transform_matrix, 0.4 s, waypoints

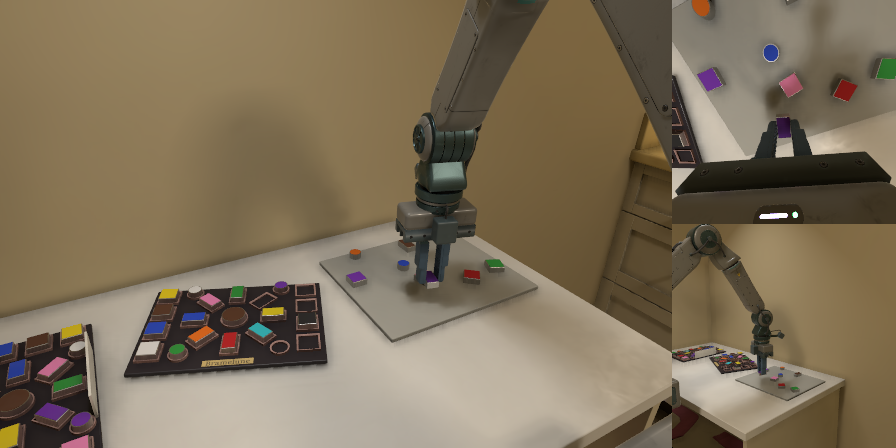R 539 -104 57, 0 1 -100, -27 -96 -1, 19. Base. Camera 31 319 469, 80 -40 -45, -45 -89 -1
matrix: 0.962 -0.271 -0.003 0.539 -0.271 -0.962 0.013 -0.104 -0.007 -0.012 -1.000 0.057; gripper: 0.019
base: 0.000 0.000 0.000

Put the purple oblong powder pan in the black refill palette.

matrix: 0.725 -0.689 -0.003 0.605 -0.688 -0.725 0.012 0.034 -0.010 -0.007 -1.000 0.056; gripper: 0.015
